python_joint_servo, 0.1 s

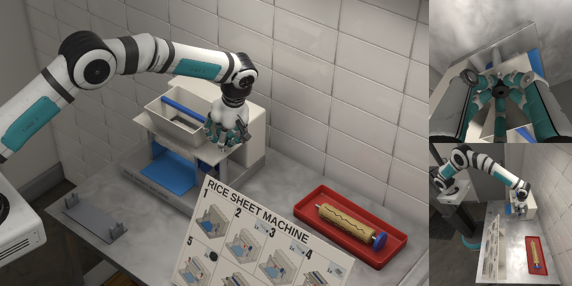R joints 9 53 66 14 66 -124, 721 -44 211, -4 23 -97, -33 92 23, 27, tips 0 -21 146, 20 -7 147, 13 17 147, -13 17 147, -19 -7 146. Torso joints 830. Base. Camera -195 -1190 1438, 47 60 -65, 78 -63 -3
arm.servo_j([0.152, 0.920, 1.158, 0.244, 1.152, -2.171])
arm.gripper.move(0.027)
arm.move_thumb(0.000, -0.021, 0.146)
arm.move_index(0.020, -0.007, 0.147)
arm.move_middle(0.013, 0.017, 0.147)
arm.move_ring(-0.013, 0.017, 0.147)
arm.move_little(-0.019, -0.007, 0.146)
torso.move(0.830)
base.move(0.000, 0.000, 0.000)

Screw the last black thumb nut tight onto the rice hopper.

arm.servo_j([0.151, 0.928, 1.167, 0.247, 1.134, -2.175])
arm.gripper.move(0.011)
arm.move_thumb(0.000, -0.018, 0.144)
arm.move_index(0.013, -0.005, 0.144)
arm.move_middle(0.010, 0.013, 0.144)
arm.move_ring(-0.009, 0.012, 0.144)
arm.move_little(-0.015, -0.005, 0.144)
